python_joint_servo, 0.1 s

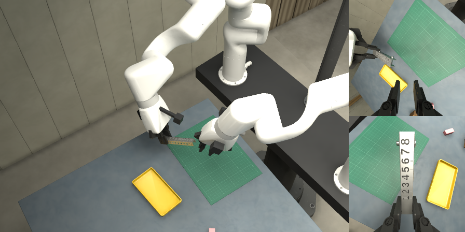R joints 46 12 -39 108 38 66 -126, 559 -145 106, -3 45 -89, 89 42 18, 20. L joints 58 -3 -26 113 10 51 -115, 501 19 184, 18 -30 -94, -58 73 -35, 26. Camera 997 572 1451, -32 -47 -83, -79 61 -4
right.servo_j([0.805, 0.212, -0.680, 1.885, 0.660, 1.151, -2.205])
right.gripper.move(0.020)
left.servo_j([1.018, -0.044, -0.453, 1.970, 0.183, 0.894, -2.010])
left.gripper.move(0.026)

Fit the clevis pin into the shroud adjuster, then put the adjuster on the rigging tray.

right.servo_j([0.865, 0.278, -0.684, 1.828, 0.607, 1.031, -2.027])
right.gripper.move(0.000)
left.servo_j([0.987, -0.056, -0.470, 1.934, 0.136, 1.018, -2.022])
left.gripper.move(0.050)
